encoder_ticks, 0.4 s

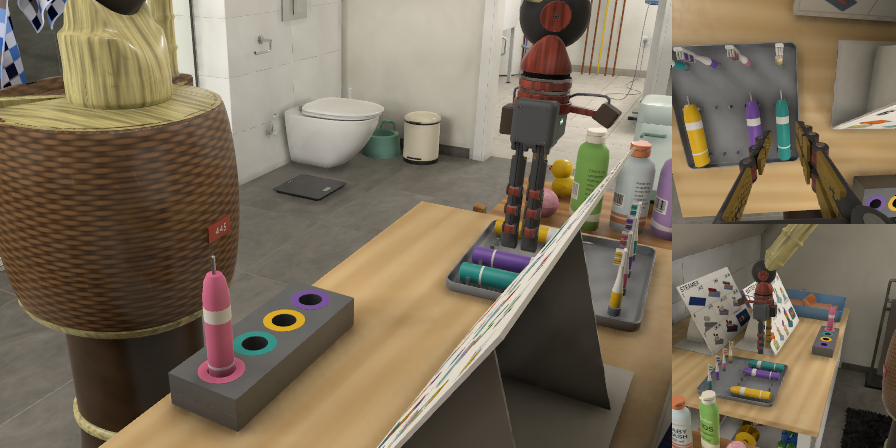R joints -6 44 6 94 -4 37 -166, 663 57 901, -1 -5 -100, -6 -100 5, 38. Torso joints 285. Base. Camera 783 -811 1262, -39 84 -39, 91 42 0
1977,2549,2113,3114,1997,2471,154,38,285,0,0,2048

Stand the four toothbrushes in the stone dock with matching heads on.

1980,2574,2124,3102,2009,2446,139,38,285,0,0,2048
